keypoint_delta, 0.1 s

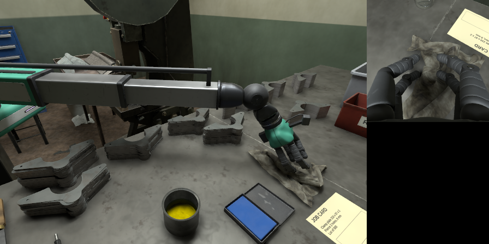R 345 423 466, 60 77 -23, -36 1 -93, 30, tips 18 -22 147, 18 24 147, -18 25 146, -18 -24 147. Camera 1220, 0 52 86, 100 1 0

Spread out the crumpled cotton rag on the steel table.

R500500500496500491504500509t500506500i500495500m500496500r500505500
